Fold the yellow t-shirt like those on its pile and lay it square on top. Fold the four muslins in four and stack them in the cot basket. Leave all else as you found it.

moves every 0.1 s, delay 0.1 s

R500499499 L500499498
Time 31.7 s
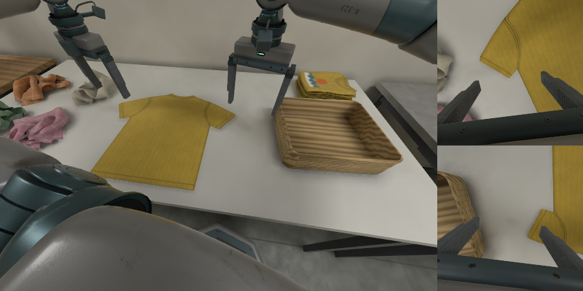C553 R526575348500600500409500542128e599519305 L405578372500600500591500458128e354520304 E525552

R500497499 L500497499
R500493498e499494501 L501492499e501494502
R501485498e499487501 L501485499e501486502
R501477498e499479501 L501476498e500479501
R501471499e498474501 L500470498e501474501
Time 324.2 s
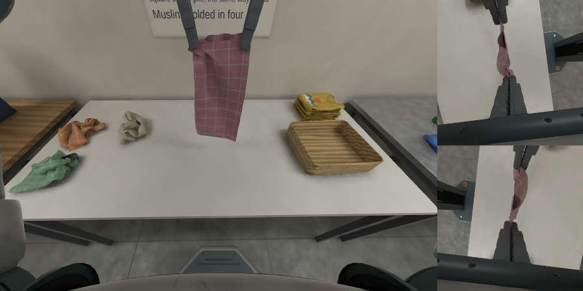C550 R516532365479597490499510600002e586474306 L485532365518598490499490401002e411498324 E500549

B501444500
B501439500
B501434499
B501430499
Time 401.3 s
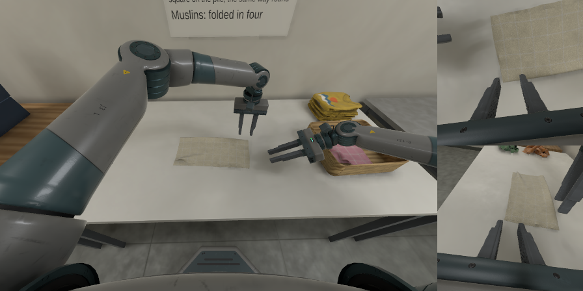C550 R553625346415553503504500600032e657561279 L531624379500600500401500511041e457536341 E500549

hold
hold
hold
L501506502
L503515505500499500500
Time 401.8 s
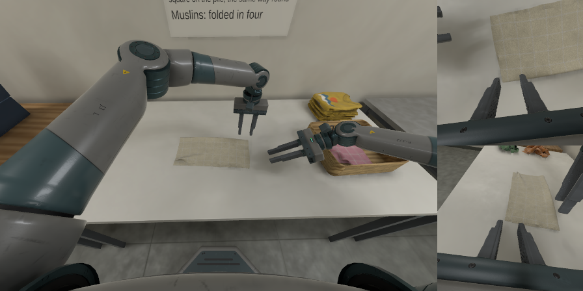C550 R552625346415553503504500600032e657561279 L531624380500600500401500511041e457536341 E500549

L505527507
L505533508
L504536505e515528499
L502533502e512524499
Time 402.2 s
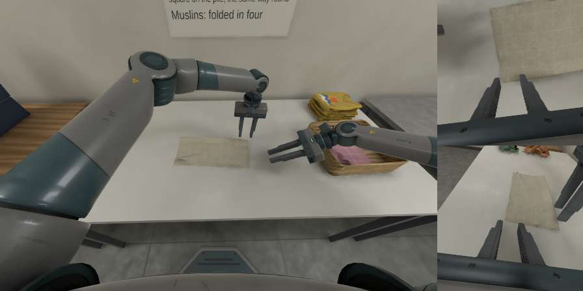C550 R552625346415553503504500600032e657561279 L533632382500600500400500510041e460543341 E500549

L500526500e508518499
L498517499500499500497
L498509499
L498503499500500500493
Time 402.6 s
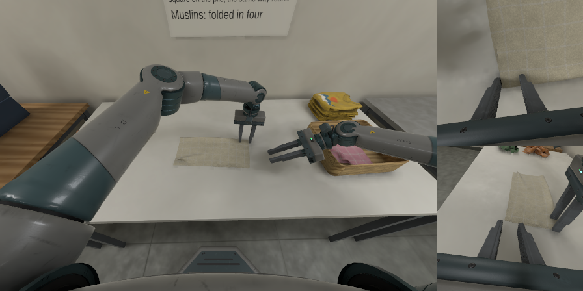C550 R552625346415553503504500600032e657561279 L533642383500600500400500510038e463549341 E500549

L497500499
L496500499500500500496
hold
L496500499500500500495
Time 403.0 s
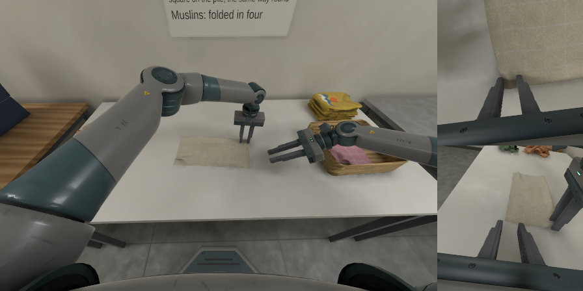C550 R552625346415553503504500600032e657561279 L533643383500600500400500509027e463550341 E500549

L496500499
L496500499500500500495
L496500499
L496500499500500500495
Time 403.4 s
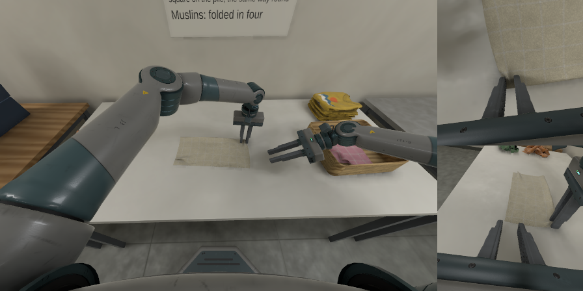C550 R552625346415553503504500600032e657561279 L532643383500600500400500509018e462550341 E500549

L496500499
L496500499500500500496
L496500499
L496501500500500500496
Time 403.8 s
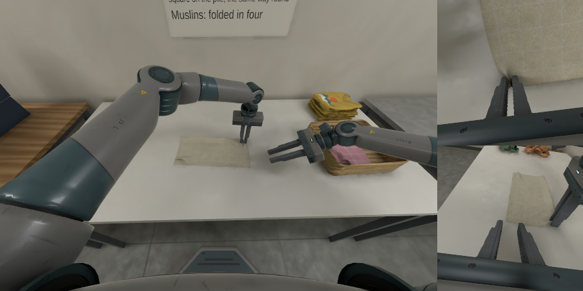C550 R552625346415553503504500600032e657561279 L531643383500600500400500509010e461549342 E500549

L496501500
L496500499500500500495
hold
L497500499
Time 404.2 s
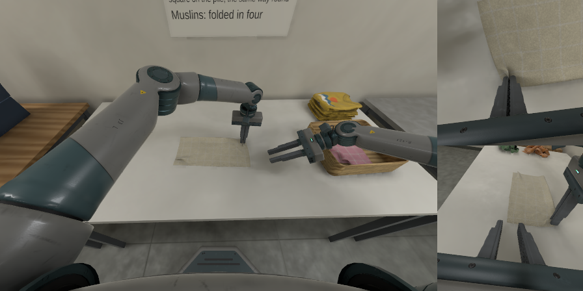C550 R552625346415553503504500600032e657561279 L531643383500600500400500509002e460549342 E500549

hold
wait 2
L498497499501500500500
L498493498
L499484498502500500500
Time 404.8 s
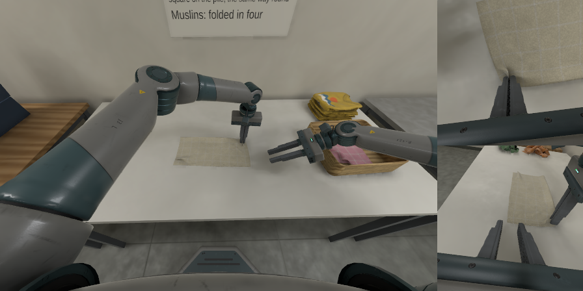C550 R552625346415553503504500600032e657561279 L530643383500600500400500509002e460549342 E500549

L499476497503500500500
L499470496504499500500e497475499
L499469495505499500500e497474499
L500468493505500500500e497473498
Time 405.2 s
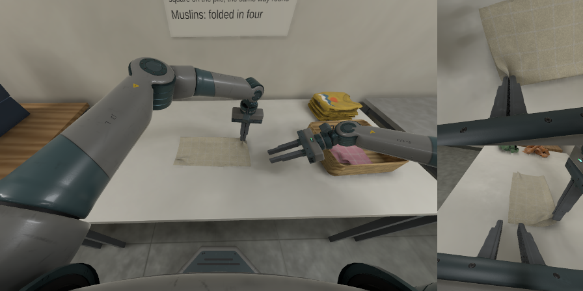C550 R552625346415553503503500600032e657561279 L530636382500600503400500509002e458544342 E500549

L500468491506500500500
L501468489507500500500
L501468487507500500500
L501469486507500500500
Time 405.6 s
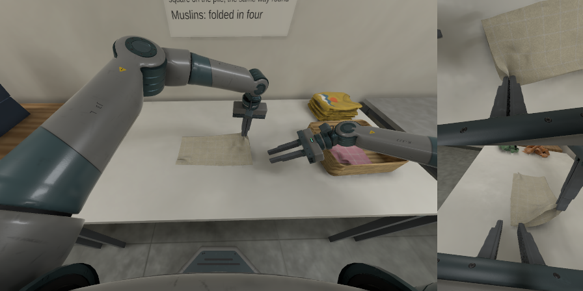C550 R552625346415553503504500600032e657561279 L530626380500599511400499509002e455533341 E500549

L501471485507500500500
L501474485507500500500e499473493
L501477486506500500500
L501482489505500500500
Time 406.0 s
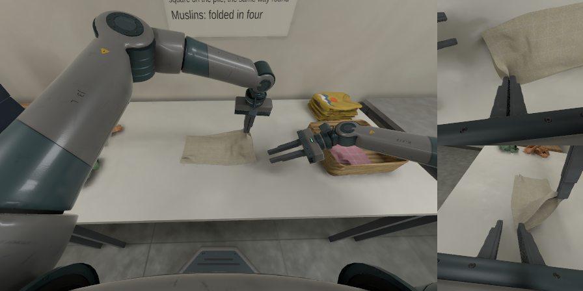C550 R552625346415553503503500600032e657561279 L531616376500598519400498509002e453524339 E500549

L500488491503500500500
hold
L499497497
hold
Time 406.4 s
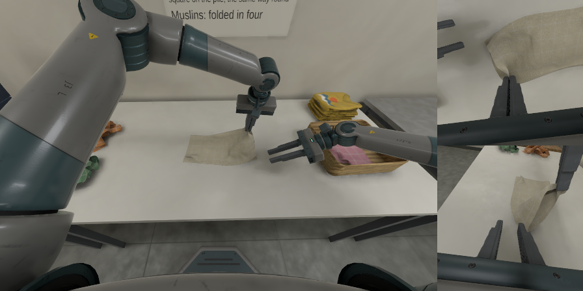C550 R552625346415553503504500600032e657561279 L532611373500597524400498509002e453518337 E500549

hold
hold
hold
R499499503500498500500 L499498499503500500500
R499500508500496500500 L499496499507500500500
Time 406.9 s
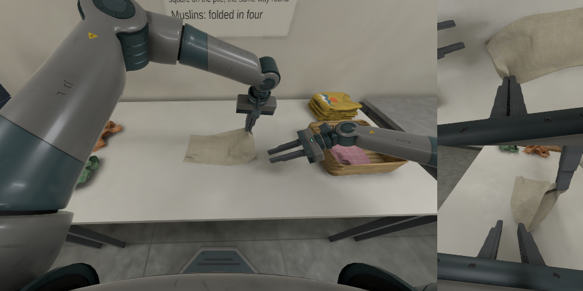C550 R552625346415553503503500600032e657561279 L532611373500597524400498509002e453518337 E500549

R500502515500492501500 L499493500512500500500
R501503521500490502500 L499490500516500500500
R501504524500488502500 L499488501519500500500
R501504526500487502500 L499489501521500500500e514478489
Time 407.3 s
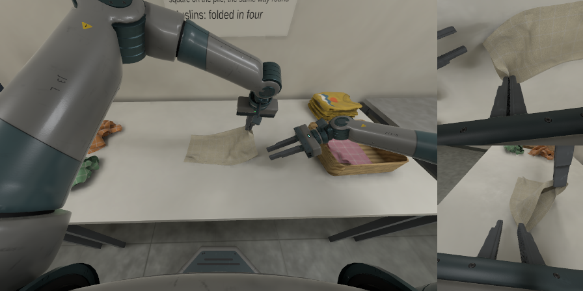C550 R553626352414551495494500600032e654563285 L532609373500593538400497508002e454514336 E500549

R501504526500486502500 L499489502521500500500e518480488
R501504526500486502500 L499489502522500500500
R501504526499487502500e466511542 L499489502521500500500
R501503524500488502503e466508540 L499489503520500500500
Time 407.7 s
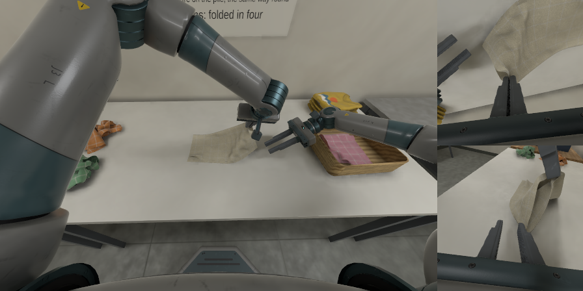C550 R554628361415549480478500597032e645567299 L532606374500580560400495507002e459506332 E500549

R500502519500490502500 L499491503516500500500
R499501513500493501500 L499494501512500500500
R499500506 L500496500507500500500
hold
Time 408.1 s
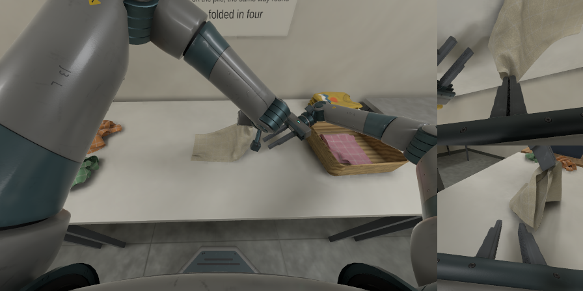C550 R554629367417547470467500594035e636569310 L532603375500568573400494506002e465504329 E500549

hold
hold
hold
hold
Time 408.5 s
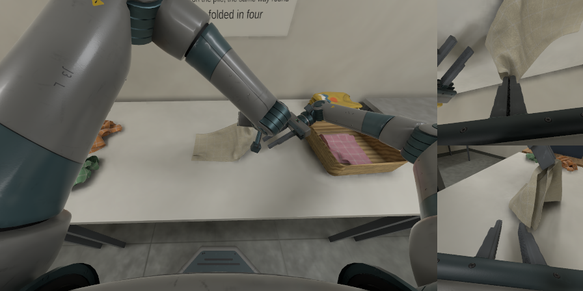C550 R554629368417547470466500594035e634569311 L532603375500567574400494506002e466504329 E500549

hold
hold
hold
hold
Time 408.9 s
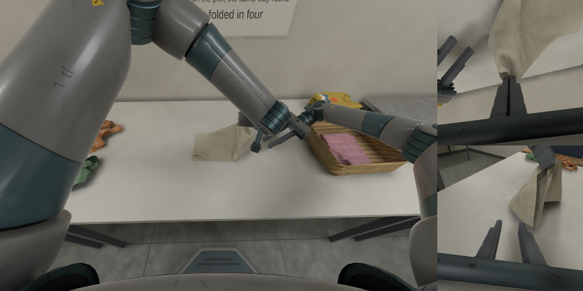C550 R554629368417547470466500594035e634569311 L532603375500567574400494506002e466504329 E500549

hold
hold
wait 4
R499499500500499500500 L498499496504500500500e504506502
R499499501500498500500 L498500493508500500500e507511504
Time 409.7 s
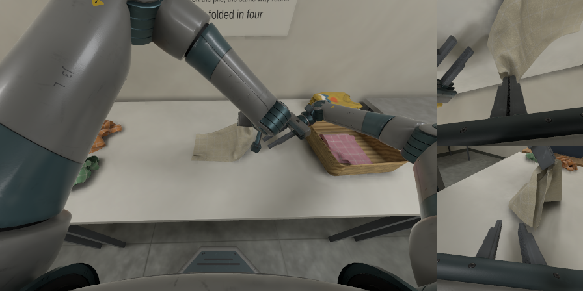C550 R554629368417547470466500594035e634569311 L532603375500567574400494506002e466504329 E500549

R499500503500497500500 L498500488514500500500e513519506
R499500504500496501500 L498500485518500500500e518527507
R499500505500496501500 L498499483520500500500e521533507
R499499505500495501500 L498499483521500500500e522537507
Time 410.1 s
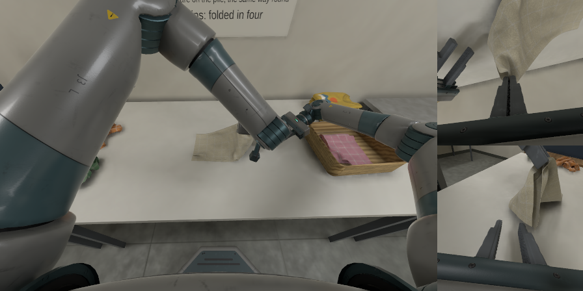C550 R554630369418546468464500593035e632570313 L531603372500557582400493505002e469509330 E500549

R499499505500495500500 L498499483520500500500e521540507
R499499505500496500500 L497499483518500500500e519540506
R499500504500497500500 L497499485514499500500e516531504
R499500503500498500500 L498499489511499500500
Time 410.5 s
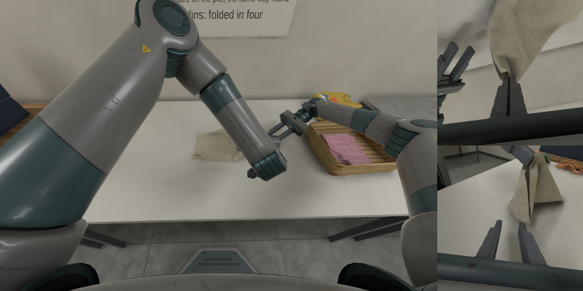C550 R554630371419546463459500591035e627571317 L531603367501539592400492504002e475521333 E500549

R499499501500498500500
L499499497503500500500
hold
hold
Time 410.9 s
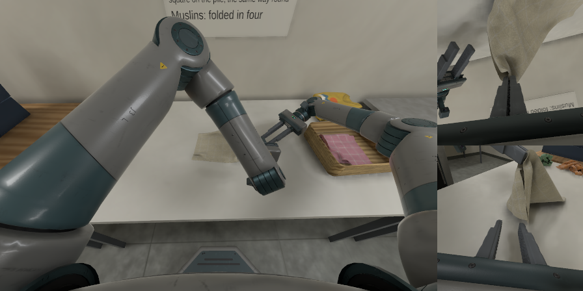C550 R554630372420545461456500590035e624572319 L531604364500527596400492502002e479527333 E500549

hold
hold
R496499502500498500500
R493499505500496500503
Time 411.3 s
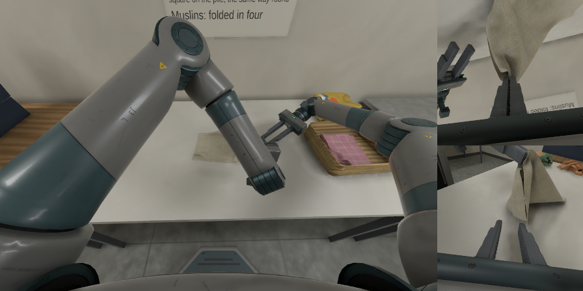C550 R554630372420545461456500590035e624572319 L531604364500527596400492503002e479526333 E500549

R487499511500492500500
R482499514500489500500
R479499513500487500500
R478499510500486500500
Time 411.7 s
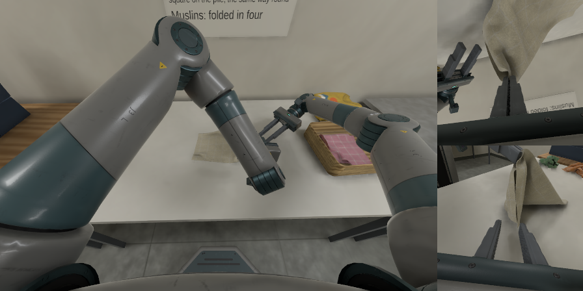C550 R550630376424545453448500585038e615573325 L531604364500528596400492502002e479526333 E500549

R479499504501488499500 L499499498
R479500500501491499503
R480503494500494499500
R481506490500497500500
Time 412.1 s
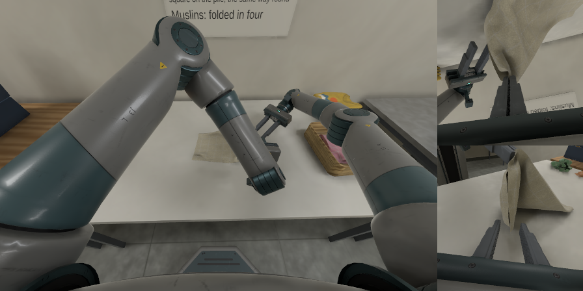C550 R544630379431546444437500578041e597575334 L531604364500528596400492503002e480526332 E500549

R483509485
R485510483
R489509484
R491506488
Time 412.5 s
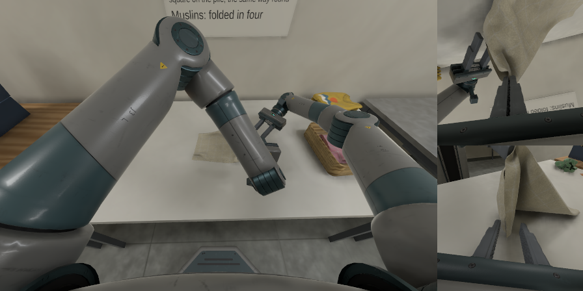C550 R538634374432545443436500576041e598576333 L531604364500527596400492503002e480526332 E500549

R495503493
hold
R499499497
hold
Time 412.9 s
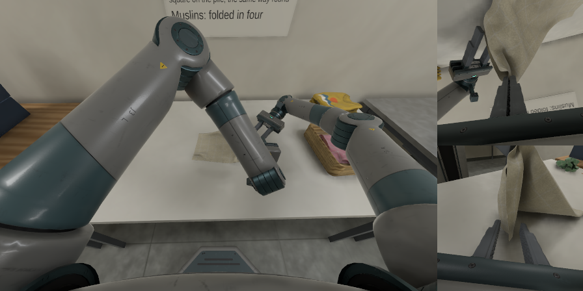C550 R537636372432545443436500577041e601577332 L531604364500528596400492503002e480526333 E500549

hold
hold
hold
R499499498500500500492
R499499498500500500484
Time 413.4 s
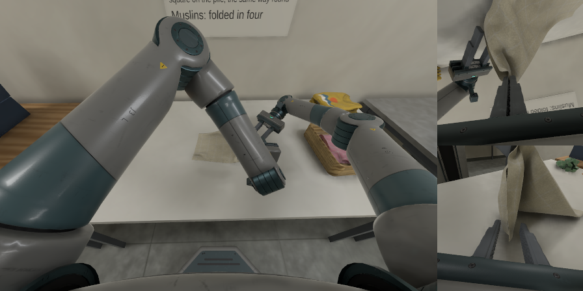C550 R537635372432545443436500577041e601577332 L531604364500528596400492503002e480526333 E500549

hold
R499499498500500500492
hold
hold
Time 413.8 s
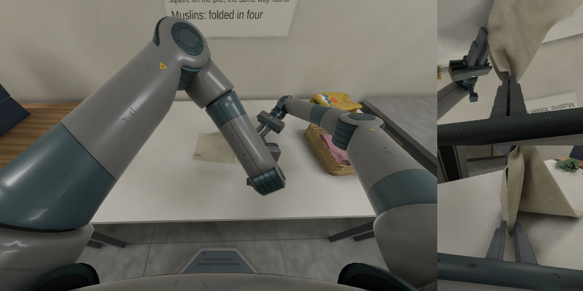C550 R537635372432545443436500577017e601577332 L531604364500528596400492503002e480526333 E500549

hold
R499499499500500499492
hold
hold
hold
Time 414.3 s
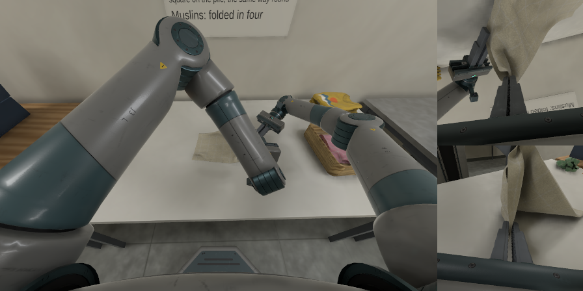C550 R537636372432545443436500577007e601577332 L531604364500528596400492503002e480526333 E500549

R499499498500500500497
hold
hold
hold
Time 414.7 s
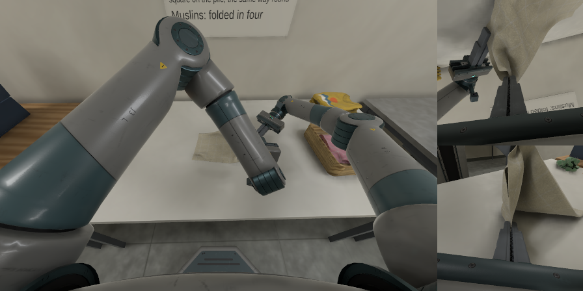C550 R537636372432545443436500577002e601577332 L531604364500528596400492503002e480526333 E500549

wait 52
R500497498501501500500 L499497499
R500495498 L498496499499500499500
R501490498501501499500 L498492499497499497500
R501487498501502498500 L497488500495499496500
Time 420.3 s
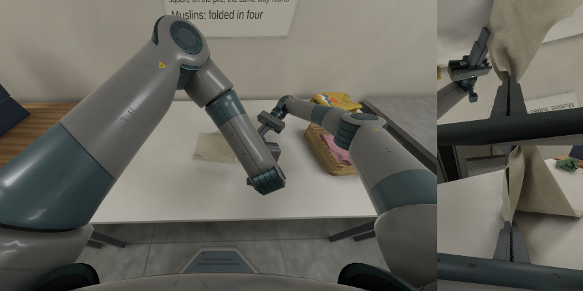C550 R537635372431546443436500577002e603576331 L531603364500528596400492503002e479526333 E500549

R502482498502503497500 L496483500493498494500
R503478497503504496500 L495480500492498493500
R504472497504504495500e523475493 L494476499490497491500
R504468497504505494500e524471492 L493472500488497489500
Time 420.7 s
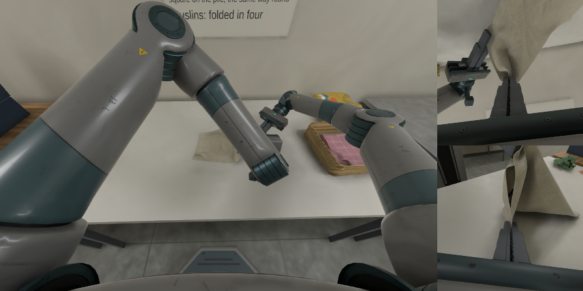C550 R538629371431550447439500579002e608572329 L530598364500536593400499501002e473522334 E500549

R504463497505506494500e525467491 L491468500486496487500
R504461497505506493500 L490466500484496486500
R503464496504506494500 L491469500486497488500
R502469496504505495500 L492474500488497489500
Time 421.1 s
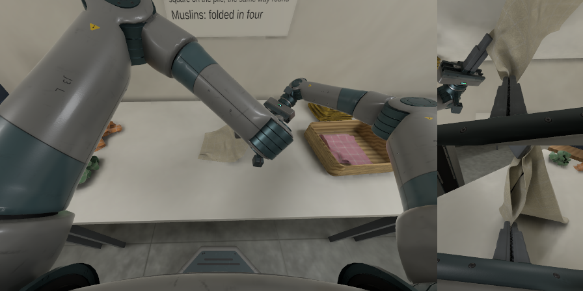C550 R539617371432558455444500583002e618561326 L527587364503551586401514495002e458514335 E500549

R501473497503505496500 L493479500490498491500
R501475498503504496500 L493480500490497491500
R500476498502504496500 L492481499490496492500
R498475497502504495500 L492481499490494492500
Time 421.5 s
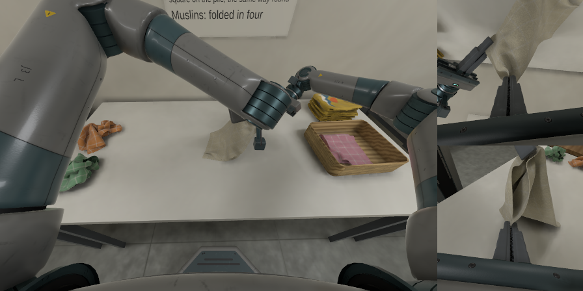C550 R540608370433563461449500586002e624553322 L525580365506562578403524489002e445511335 E500549

R498475497502504495500 L492482499491493492500
R499475497502504495500 L492482499491493492500
R499476497502504495500e503479496 L491482499491493492500
R497476497502504495500 L490482499491493492500
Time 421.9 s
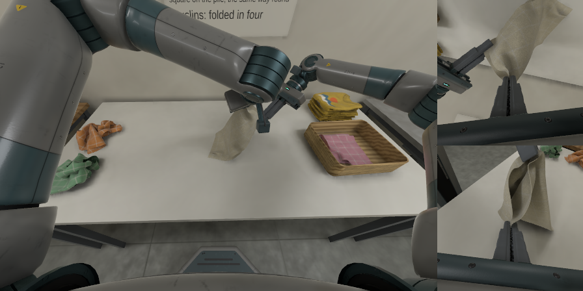C550 R540600369435568465454501589002e627546320 L523574365507570572407531479002e438509335 E500549

R497476497502504495500 L490482499491492493500
R497476497502504495500 L490483498491492493500
R497476497503504495500 L491483499491492493500
R497476498503504495500 L490484499491492492500
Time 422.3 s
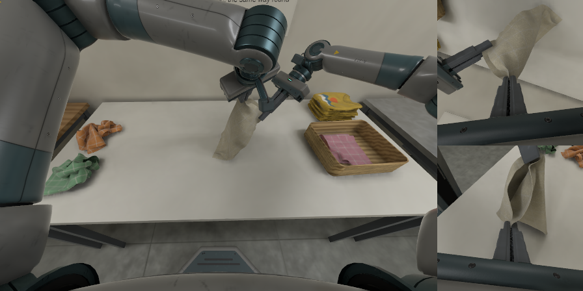C550 R540593369438572470457501590002e628539318 L520569365507576565412535469002e432508334 E500549

R496476497502504495500 L489483499491492492500
R496476497502504495500 L489484498491492493500
R496476497502504495500 L489484498491492493500
R496476497502504495500 L490484498491492493500
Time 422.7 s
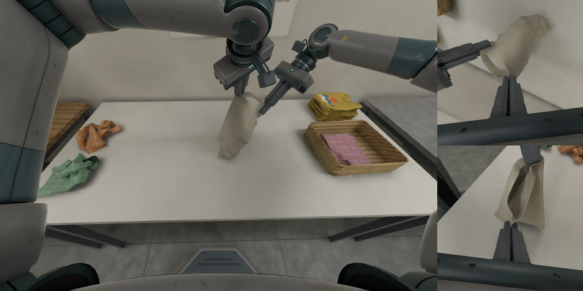C550 R539585368441577475462501593002e629533316 L517563365508582557419539456002e427507333 E500549

R497477497502504495500e495478498 L489484499491492492500
R496478497502504495500e495479498 L490485499491493493500
R497484498 L492490499494495495500
hold
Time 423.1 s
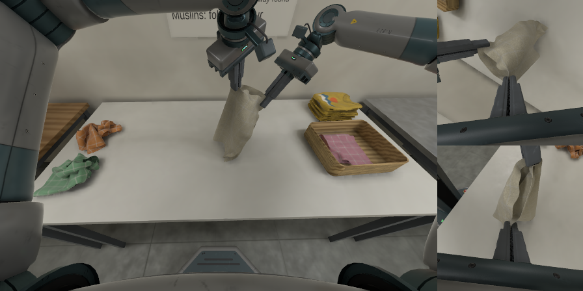C550 R538577368445581480467501594002e628525314 L513558364511587548427540444002e422507332 E500549

L499498499499499499500
hold
R499498499
hold
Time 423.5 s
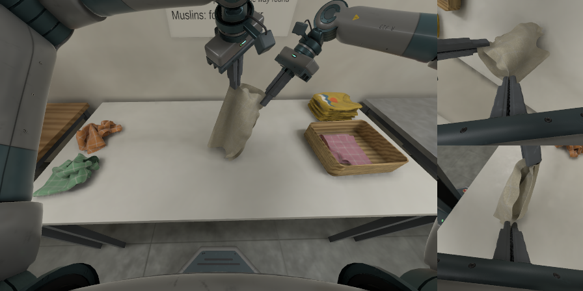C550 R538576367445581481468501595002e628524314 L513557364511588546429539442002e421507332 E500549

hold
R498498498500500499500
hold
hold
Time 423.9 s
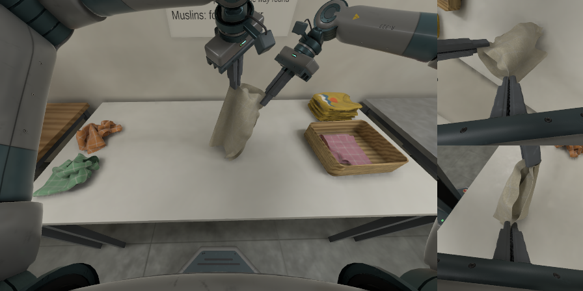C550 R538576367445581480468501595002e628524314 L513557364511588546429540442002e421507332 E500549

hold
hold
hold
R497492498501501498500 L496494498497497498500
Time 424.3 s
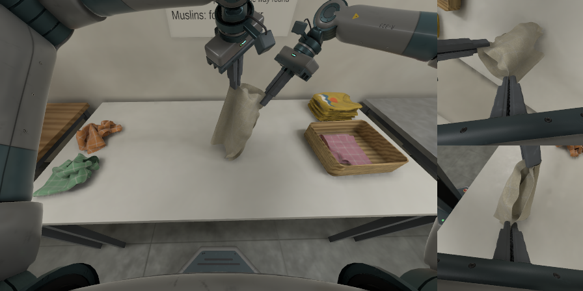C550 R537575367446582480468501595002e628524314 L513557364511588546429539442002e421507332 E500549

R496484498502503497500 L493490498494495495500
R495478497503504495500 L490486498491493493500
R495477497502504495500 L489486498491492493500e487501497
R495477497502504494500 L489486499491491494500
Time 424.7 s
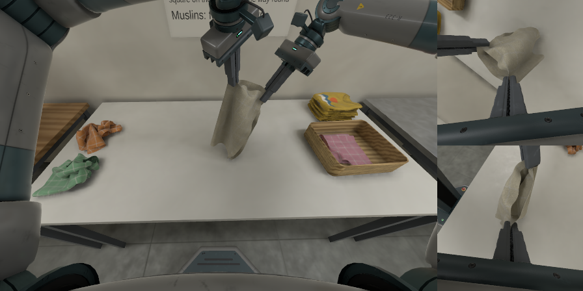C550 R536571367448584484471500596002e627520313 L511554364514590540434539435002e419508332 E500549

R496479497501504495500 L491486499491491495500
R496478497500504495500 L491486498491491496500
R496479497500504495500 L491486498491491496500
R496479496500504495500 L491487498492490497500
